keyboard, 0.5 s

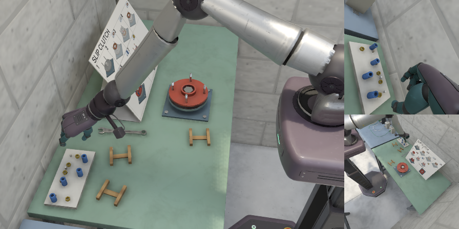R -303 909 747, -28 93 23, -86 -14 -48, 31, tips 15 17 125, 15 81 125, 6 44 75, -10 40 66, -22 39 59. Base. Camera 1875, 0 73 69, 100 0 0

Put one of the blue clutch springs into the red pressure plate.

> d16 f31 s12 i6 l3 x14 thumb 0 3 0 index 1 -8 0 middle 0 -1 0 ring 0 0 1
